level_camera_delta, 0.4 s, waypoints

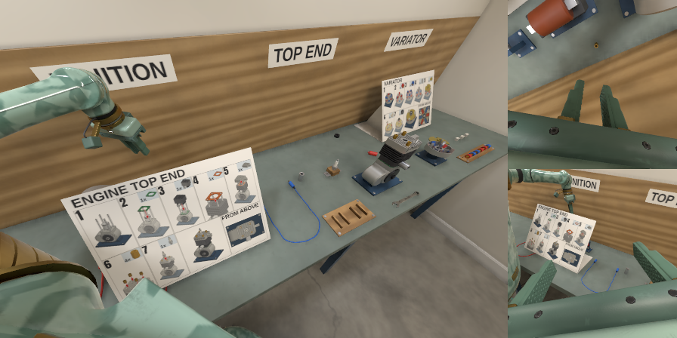R 332 209 73, -77 12 63, 56 -36 75, 110. L -352 345 437, 5 97 23, -97 -1 25, 24. Base. Camera 562, 0 70 71, 100 0 0

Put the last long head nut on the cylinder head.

R500500500 L496651505500501499500 B500500500
